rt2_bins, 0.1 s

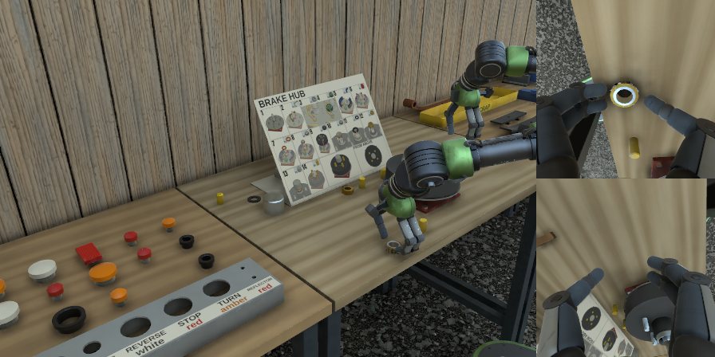R 381 -177 123, 0 0 -100, -80 60 0, 59, tips 0 -39 145, 12 38 146, -12 37 146. L 400 303 13, 0 0 -100, 87 -50 1, 45, tips 0 32 130, 12 -31 131, -12 -30 131. Base. Camera 118 1201 618, 51 -75 -43, -84 -55 -5

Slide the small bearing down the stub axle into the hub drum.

0 128 128 128 128 128 128 134 128 128 128 128 128 128 128 128 128 128 128 128 128 128 128 184 128 128 128 128 128 128 128 129 128 128 128 128
